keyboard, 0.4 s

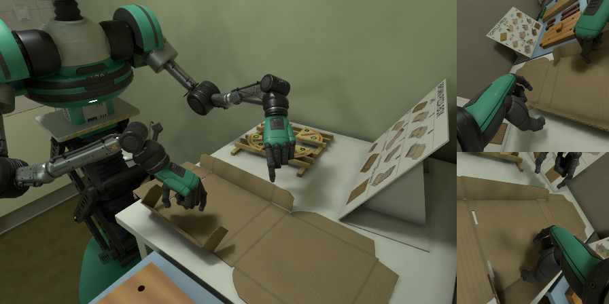R -130 481 565, -11 99 2, 99 11 -7, 47, tips 14 4 123, 15 90 124, 6 43 74, -10 40 66, -21 39 60. L 94 417 618, 0 99 -14, 5 14 99, 47, tips 15 -5 123, 15 -89 123, 6 -44 74, -10 -40 66, -21 -39 59. Base. Camera 1317, -2 50 86, 100 4 0

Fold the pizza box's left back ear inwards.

R> d2 f15 w2 e5 L> d39 r3 s24 k6 q11
